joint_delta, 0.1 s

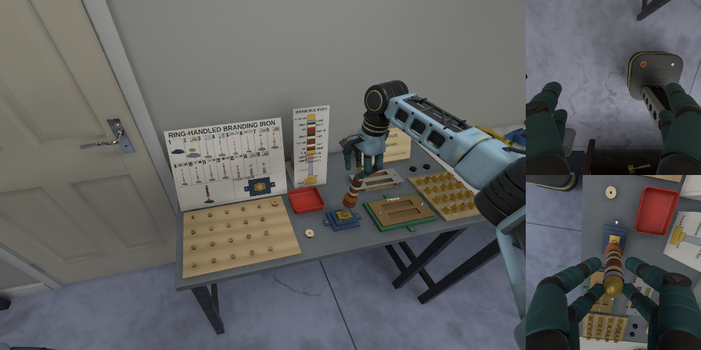R joints 74 50 -70 65 77 -93 3, 564 -391 1047, -1 -1 -100, 99 17 -1, 26, tips 19 -21 131, 19 21 131, -19 19 133, -19 -18 133. L joints 85 114 -106 143 -105 77 -59, 251 370 1009, 0 0 -100, 0 -100 0, 112, tips 19 66 131, 19 -66 131, -19 -66 131, -19 66 131. Torso joints 820. Base. Head -12 45. Camera 132 -17 1523, 69 -15 -71, -21 -98 0

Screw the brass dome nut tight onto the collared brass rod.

R495473523457479496813499t500499500i500500500m500491497r500510497 L500499500499500500500500 B500500500
